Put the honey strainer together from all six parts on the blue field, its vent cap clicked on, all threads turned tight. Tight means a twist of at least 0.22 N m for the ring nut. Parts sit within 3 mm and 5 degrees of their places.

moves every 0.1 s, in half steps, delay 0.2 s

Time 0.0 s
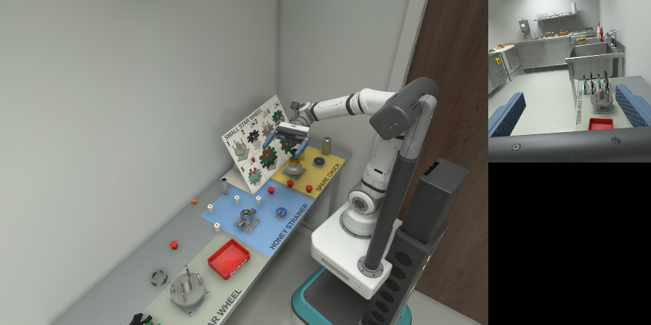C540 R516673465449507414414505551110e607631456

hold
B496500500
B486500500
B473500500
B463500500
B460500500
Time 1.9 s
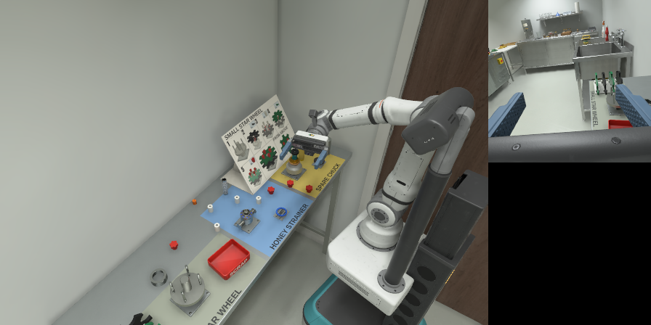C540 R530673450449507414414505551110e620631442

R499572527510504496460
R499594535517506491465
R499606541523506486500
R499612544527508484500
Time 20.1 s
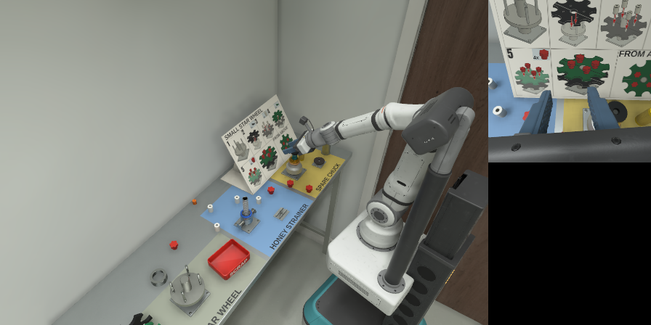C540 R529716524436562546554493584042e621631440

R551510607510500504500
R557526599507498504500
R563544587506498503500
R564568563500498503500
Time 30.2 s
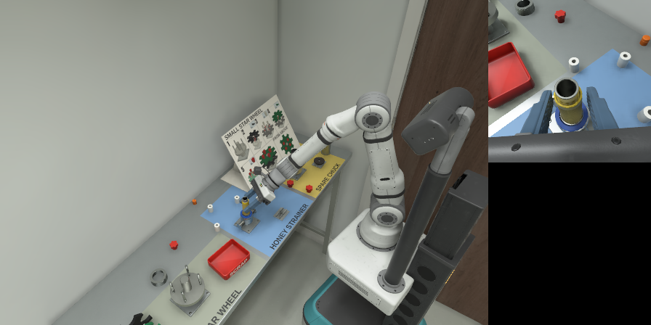C540 R481739464424561476470500595042e585635458

R514488503
R531476511500500500512
R552462524
R572458541500502500500
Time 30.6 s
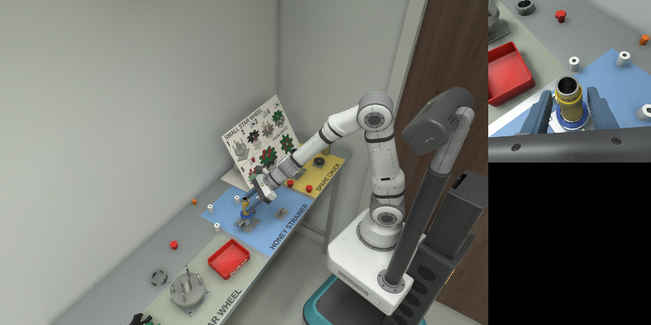C540 R483738464425561476470500595042e586634458

R584466558500504500500
R584478572500508500500
R584484580500514500500
R585486585501520499500
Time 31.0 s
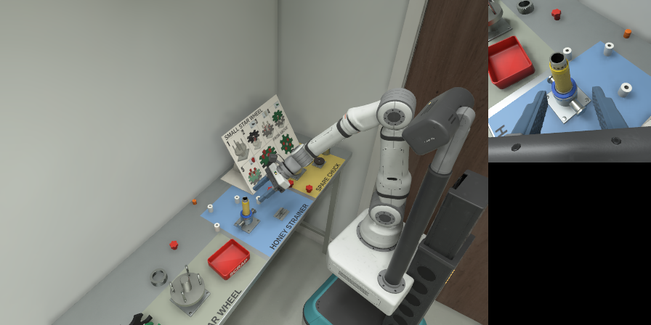C540 R497731473424561478472499596054e600631455

R585488585501524499500
R582488587499528499500
R582490587499532499500
R584488589501532499500
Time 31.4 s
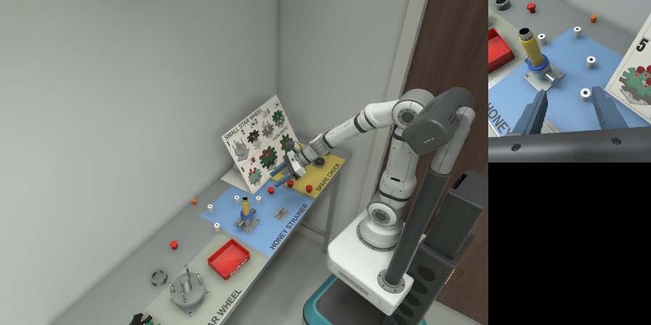C540 R514728490422561489485499599054e610630451

R585488587501532499500
R585488590500532500500
R587488589500532500500
R587488589501532499500
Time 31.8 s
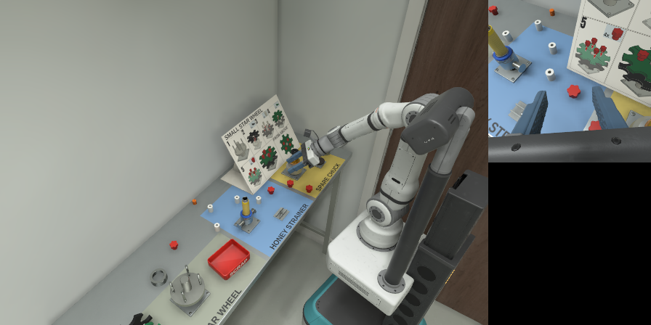C540 R531725507421561505507500600054e616630445

R585486587501532499500
R585488590501532499500
R587488592500532500500
R588490590500532500500
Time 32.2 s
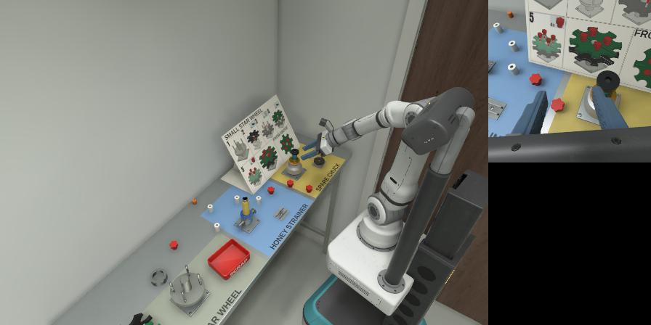C540 R548723524424561522528500596054e616630441

R588494590501532499500
R588498590501534499500
R588506590500534500500
R587518589500532500500
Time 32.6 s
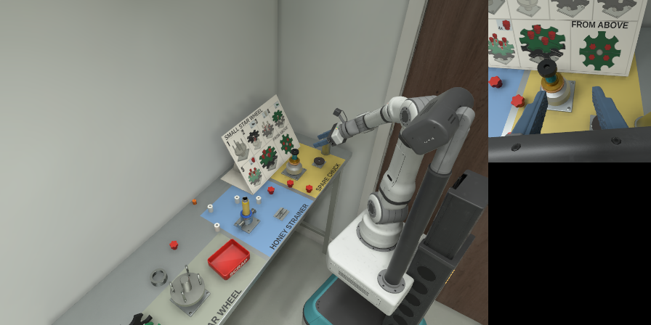C540 R566721542431561538547499588054e613630444

R584534586501532499500
R575554578501528499500
R561574566500524500500
R544590549500520500500
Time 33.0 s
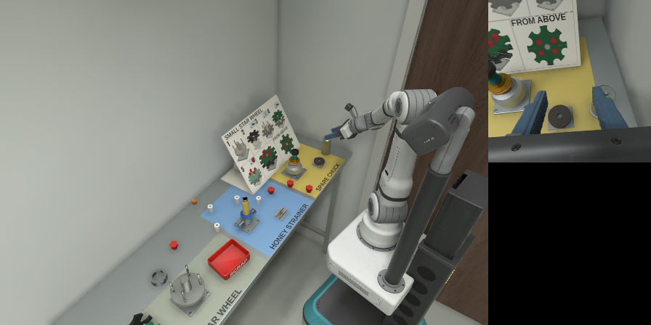C540 R583726558440561552565500576054e613630455

R523596531500514500500
R509584511501508499500
R500560503
R497532500
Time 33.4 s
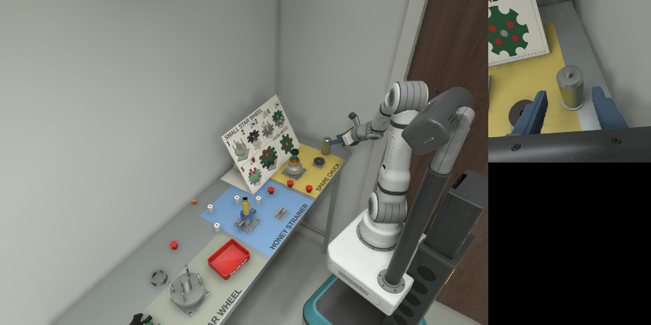C540 R591743567446561558573500568054e616633474

R499512499
hold
hold
hold
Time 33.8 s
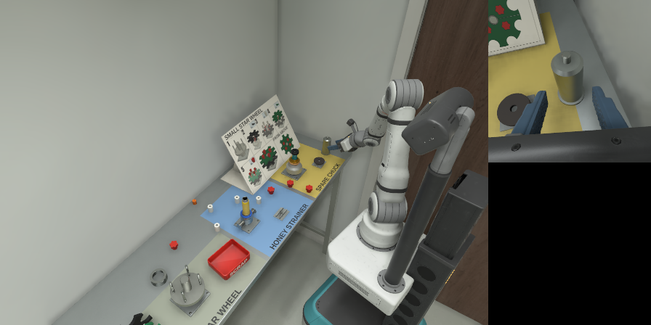C540 R590749567447561559574499567054e616636482

R494504506
R490512513
R480524523
R473532530
R472532531
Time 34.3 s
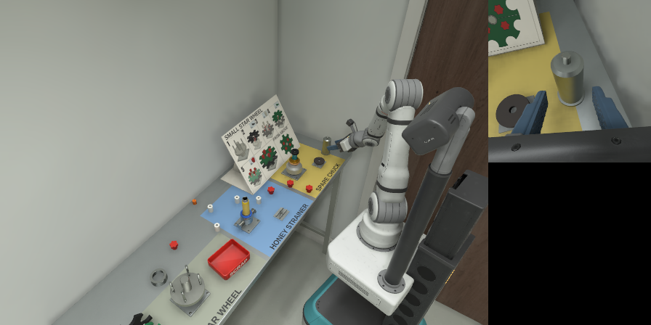C540 R590750568447561559574499567054e616636483

R476526527
R482518518
R487514513
hold
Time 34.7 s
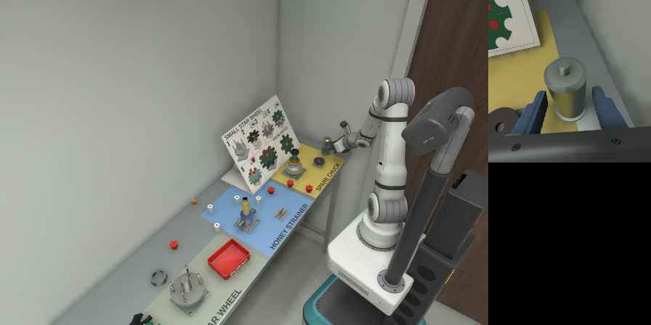C540 R584756574447561559574499567054e614640493

hold
hold
R500500500500500500460
R500500500500500500460
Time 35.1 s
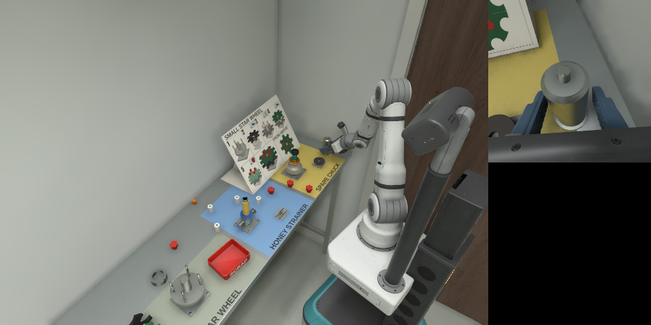C540 R583758576447561559574499567054e613642495

R500500500500500500460
R500500500500500500460
R500500500500500500460
R500500500500500500490
R500500500500500500490
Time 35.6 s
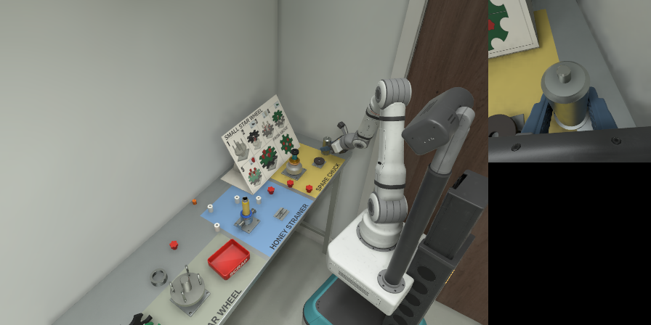C540 R583758576447561559574499567039e613642495

R500500500500500500490
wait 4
R500486500
R499470499
R490444487
R482424473500498500500
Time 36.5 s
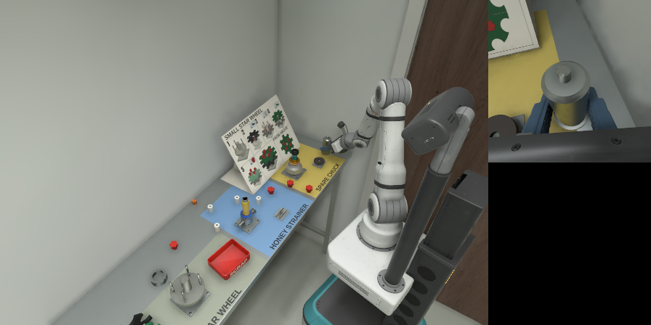C540 R583757576447561559574499567038e613641495

R466414452500494500500
R455416438500490500500
R446420427500484500500
R443422427500476500500
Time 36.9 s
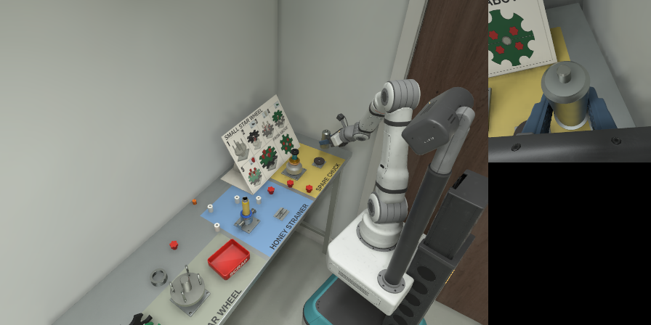C540 R579744571446561558573499568038e612635480

R439428422500470500500
R433434420499466501500
R428444414499464501500
R425452411499462501500
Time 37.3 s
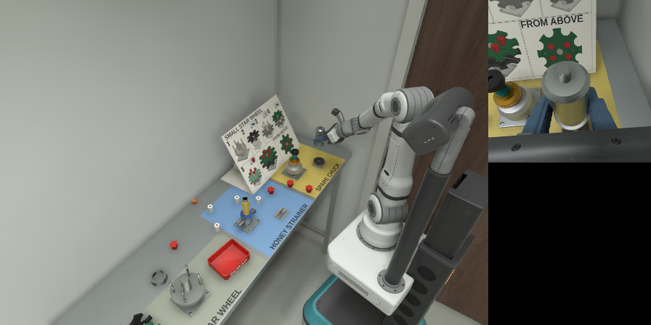C540 R566727554438562548560499580038e612631459

R422462411500462500500
R418468410500462500500
R416476408499462501500
R416480408499462501500
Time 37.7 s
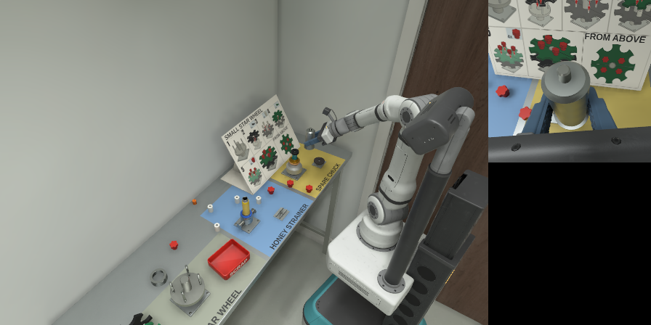C540 R551719537428562531539499592038e614630445

R416484411499462501500
R415488410499462501500
R413494408499462501500
R413496408500462503500
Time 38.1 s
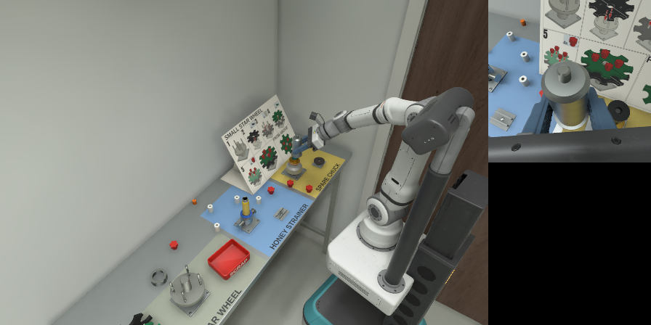C540 R534715519422562512515499599038e617630441

R415498410500462503500
R415498413500464500500
R415500413500464500500
R415500410499462501500
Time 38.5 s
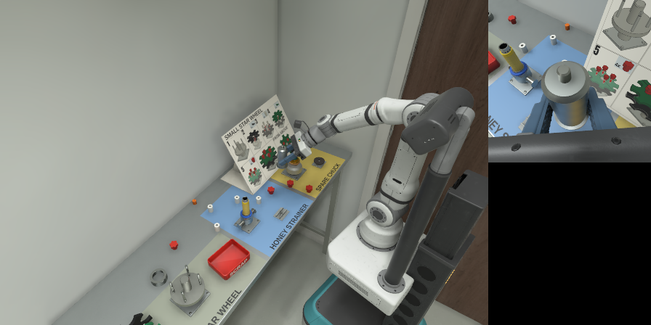C540 R519714503421562495493499600038e616630445

R415500410499464501500
R416500411499468501500
R415500413499474501500
R418500415499480501500
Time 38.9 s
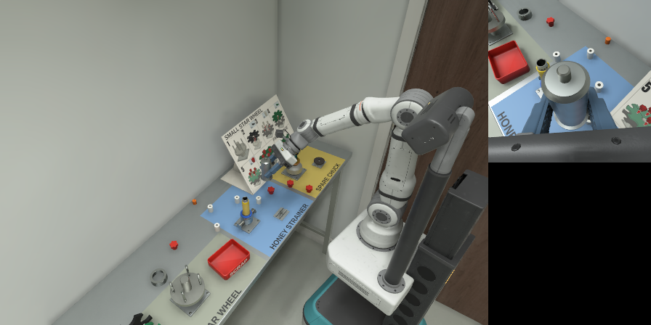C540 R500715483426562474466499594038e610630451

R425502425499488501500
R438508438499494501500
R460516461
R479522482
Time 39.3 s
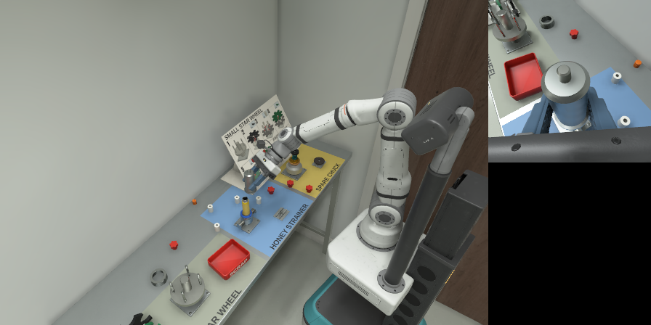C540 R485715467430562465455500589038e600631455

R493516496
R499506499
hold
hold
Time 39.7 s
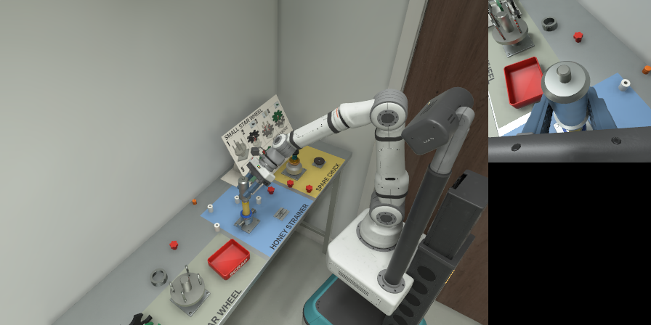C540 R481718463430561464455500589038e595632456

R501510501
R501522501
R500530500
R500530500
R501538499
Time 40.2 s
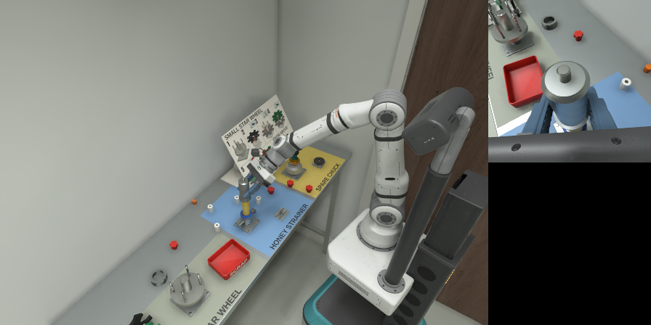C540 R481721463430561464455500589038e594632456

R501546501
R500558500
R500560500
R501552499
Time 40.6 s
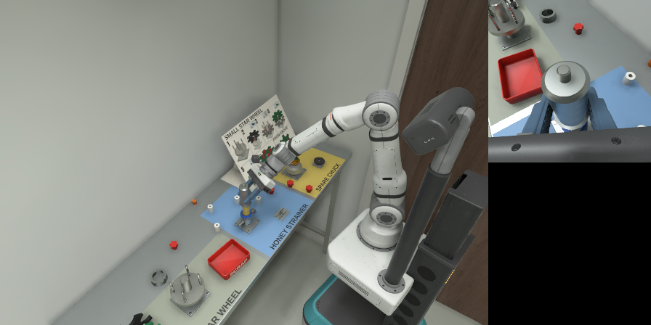C540 R481728463430561464455500589038e589633458

R500536500
R501520501
R501512499
R500508500
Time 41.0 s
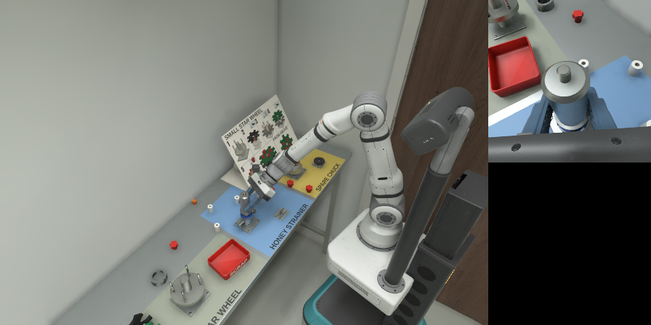C540 R481739463430561464455500589038e582636461

R501510499
R501508501
hold
hold
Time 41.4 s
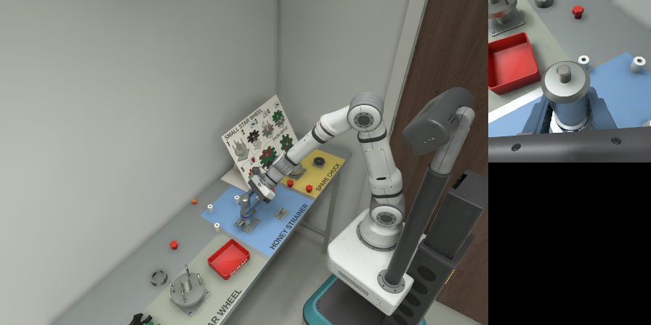C540 R481741463430562464455500589038e580637462

hold
R500502500500500500516
hold
hold
hold
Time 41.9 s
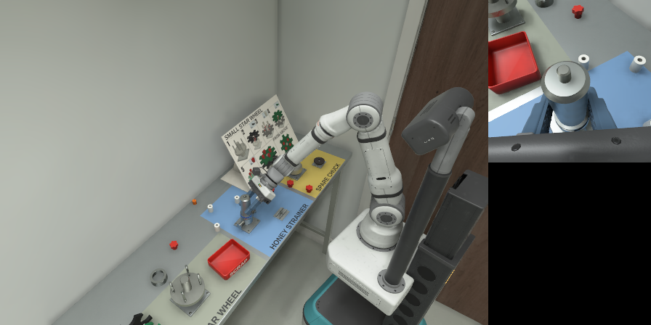C540 R481742463429561464455499589038e580637462

hold
hold
R504494501
R513488507
R523474511500500500520
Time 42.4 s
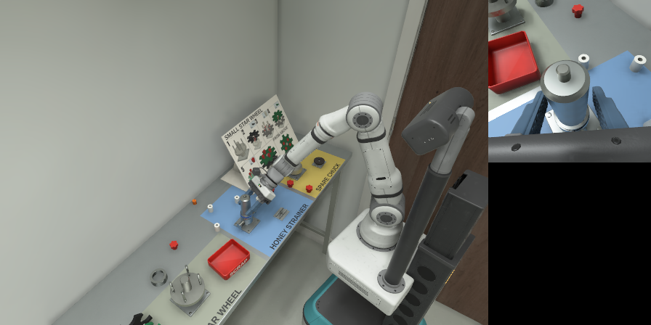C540 R481742463429561464455500589054e580637462

R531462514
R516456501
R483460483501498499500
R445468462503496497500
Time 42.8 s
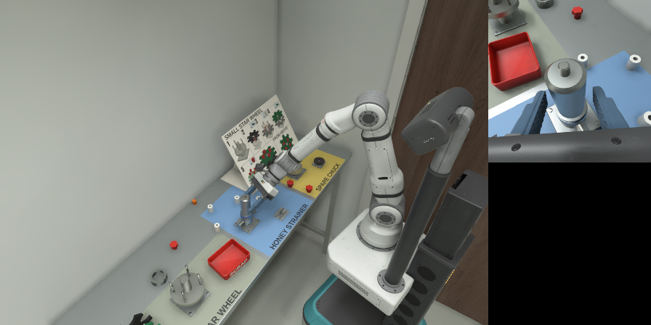C540 R485738465429561464455500589059e585635461

R421474447503492494500
R412476438504488493500
R408480437506484491500
R408486437506482491500
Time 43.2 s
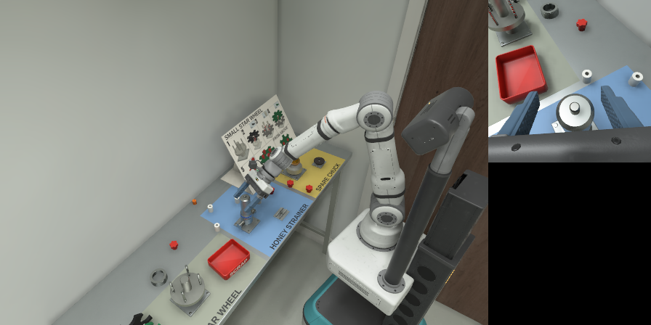C540 R477731459432563463452499588074e585635458

R406494435506482491500
R408504434506482491500
R409514435507482490500
R411524437507482490500
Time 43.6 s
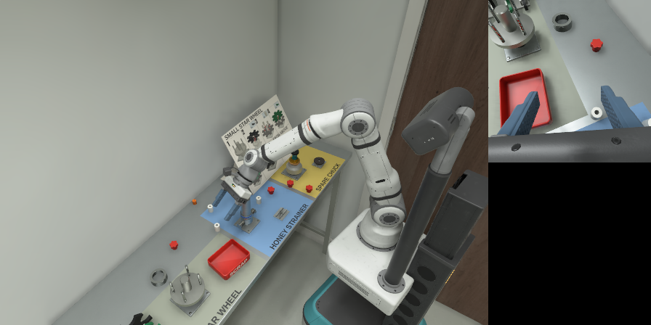C540 R458728446441569459442499582074e571640456

R411532437508484491500
R412538438507484493500
R415540438507482493500
R415546441507482493500
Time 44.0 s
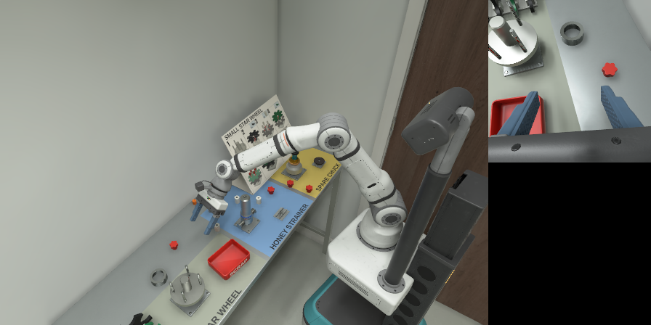C540 R440732434451575456433500574074e553650453

R416548439508484494500
R419550442507486496500
R426546449504490499500
R440538461501494499500
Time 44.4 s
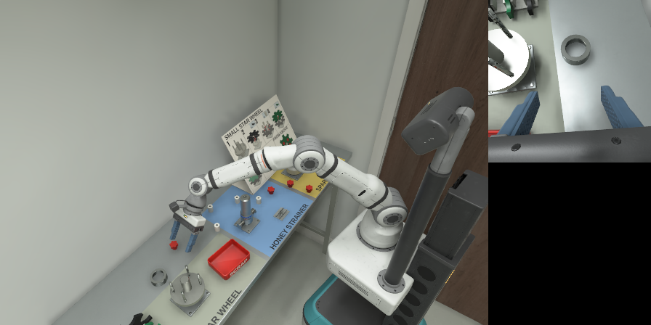C540 R423741421461580455424500565074e535668448

R459524470
R477512483
hold
R497500500
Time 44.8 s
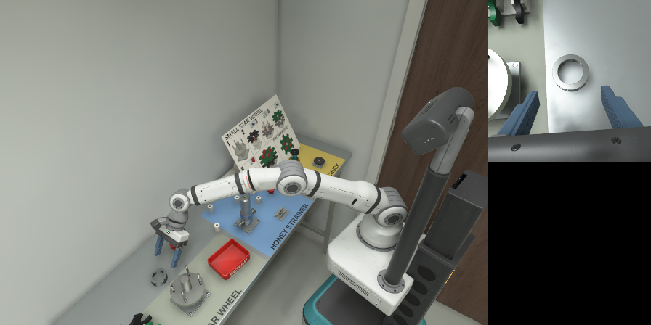C540 R411749413465582455421500561074e523687444

hold
hold
hold
hold
hold
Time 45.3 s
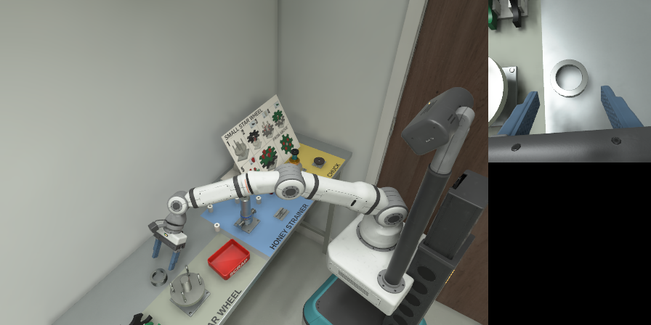C540 R409750412465582454421500561074e522689444

R497506497
R494516492
R487532482
R483542475
R483542475
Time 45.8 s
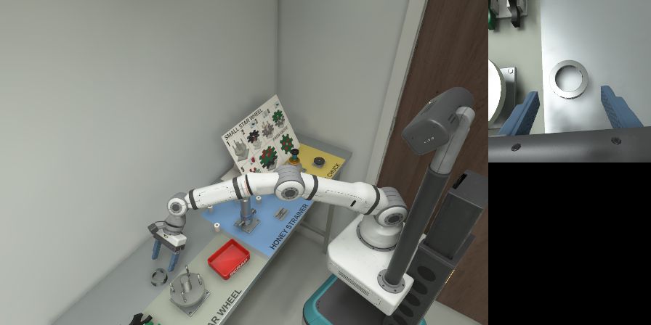C540 R409752411465582454421500561074e521690443

R484536479
R489524486
R493518490
R497508494
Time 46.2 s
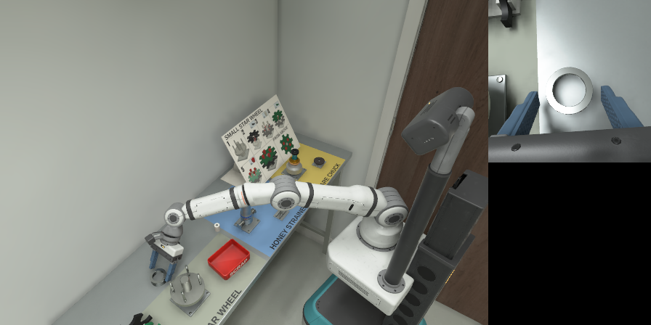C540 R405760406465582455421500561074e518699441

hold
hold
R500498500500500500460
R500498500500500500460
R500500500500500500460
